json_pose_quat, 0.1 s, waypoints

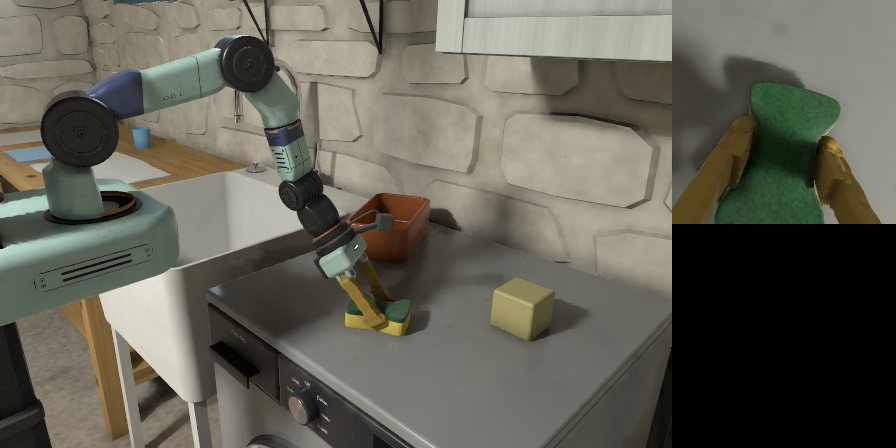R 397 -192 26, 27 -50 -82, -88 -48 0, 41. Camera -143 -687 447, 63 69 -36, 74 -67 -1
{"arm": {"position": [0.397, -0.192, 0.026], "rotation": [0.154, 0.821, -0.486, 0.258], "gripper": 0.041}}

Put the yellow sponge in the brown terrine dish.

{"arm": {"position": [0.339, -0.225, 0.024], "rotation": [0.149, 0.821, -0.486, 0.259], "gripper": 0.040}}
